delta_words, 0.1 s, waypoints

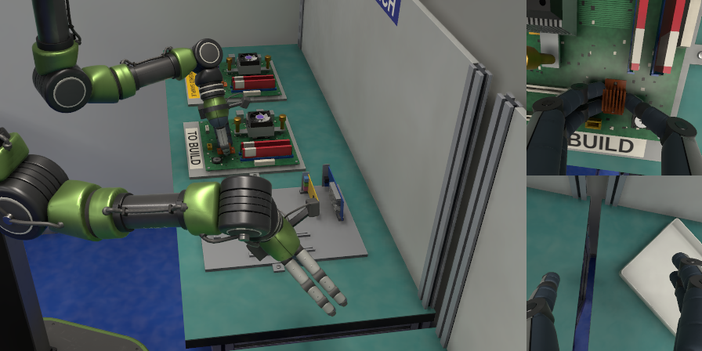R 103 753 763, 61 79 -4, 28 -26 -93, 126, tips 0 -75 146, 12 74 147, -12 74 147. L -77 894 1376, 18 98 10, 16 8 -98, 19, tips 0 18 144, 12 -18 146, -12 -18 146. Base. Camera 920, 1 58 81, 100 -2 0

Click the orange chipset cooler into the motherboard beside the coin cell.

R right 0 tipaway 0 L left 4 down 16 near 2 tipnear 1 ccw 1 close 16t500473486i500523491m500523491 B500500500
